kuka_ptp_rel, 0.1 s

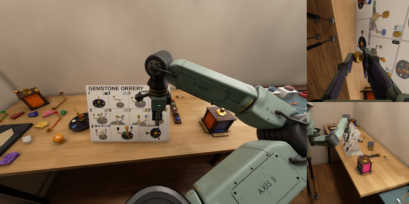R joints 64 107 -59 125 -58 103 -27, 551 23 169, 0 0 -100, 99 11 0, 22. Torso joints 593. Base. Camera 242 9 515, 78 8 -62, 10 -99 0

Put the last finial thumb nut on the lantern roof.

PTP_REL {A1 2.92, A2 0.42, A3 -0.37, A4 -1.58, A5 -0.30, A6 0.43, A7 -8.46}
GRIP(16.1)
